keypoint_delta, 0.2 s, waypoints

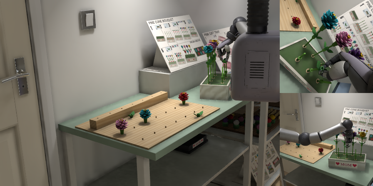R 426 372 1873, 12 99 -4, -93 13 36, 1, tips 13 29 105, 14 47 105, 5 38 52, -8 37 47. Base. Camera 1311, -1 27 96, 100 5 0

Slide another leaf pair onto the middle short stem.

R500509500495502503503500500t501510497i502491497m500500500r500500500 B500500500
